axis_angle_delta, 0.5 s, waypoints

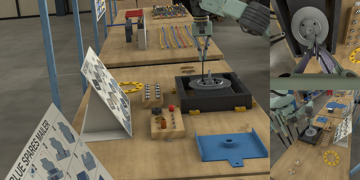R 561 -63 182, 0 0 -100, 99 -12 0, 4. Base. Camera 797 1758 614, 4 -96 -29, -100 -1 -9

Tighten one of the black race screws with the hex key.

position: -0.1 0.2 -0.5; rotation: 0.01 -0.01 -1.00 7.0; gripper: 0.0
